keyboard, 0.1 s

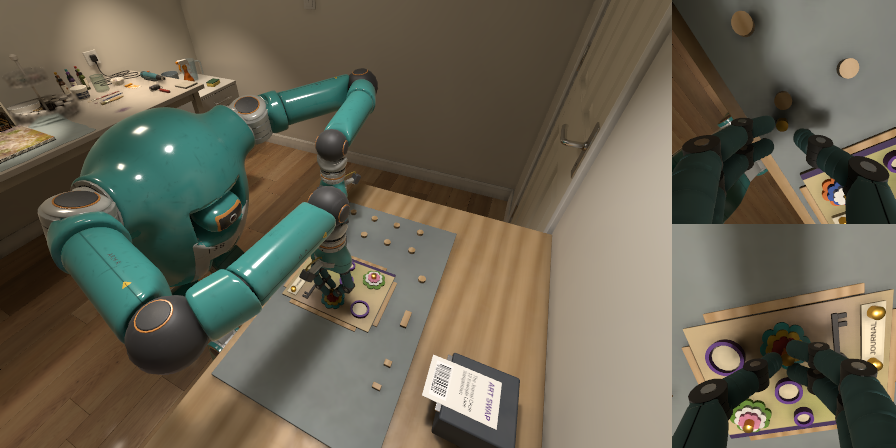R -24 587 432, 0 100 0, -82 0 58, 3, tips 0 -10 145, 12 10 146, -12 10 146. L -22 593 657, -1 100 0, 54 0 -84, 16, tips 0 17 146, 12 -16 147, -12 -16 147. Base. Camera 641, -2 67 74, 100 3 0

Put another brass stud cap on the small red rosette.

R> f2 k1 x3 L> f1 q1 x1 thumb 0 -1 0 index 0 1 0 middle 0 1 0
